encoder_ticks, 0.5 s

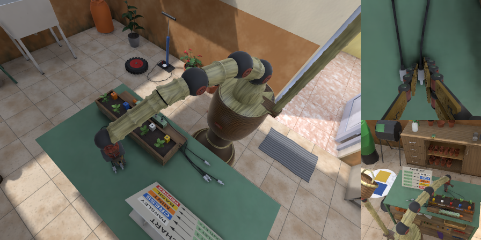R joints 14 61 20 36 0 62 -92, 825 -191 22, 0 0 -100, -98 19 -1, 12. Torso joints 307. Base. Camera 849 184 920, -43 -34 -84, -73 68 9
2203,2740,2280,2460,2048,2751,997,12,307,0,0,2048

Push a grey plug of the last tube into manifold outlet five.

2203,2682,2267,2485,2048,2798,997,0,307,0,0,2048
